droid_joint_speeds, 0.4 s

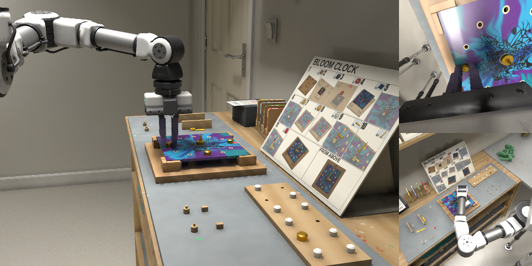R joints -54 100 92 124 83 83 51, 637 -53 890, 0 0 -100, 87 -50 0, 15. Torso joints 616. Base. Camera 42 -823 1182, 65 71 -27, 74 -67 0

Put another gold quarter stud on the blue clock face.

[0.01, 0.00, 0.00, -0.01, 0.00, 0.00, 0.00, 0.77, 0.000, 0.000, 0.000, 0.000]
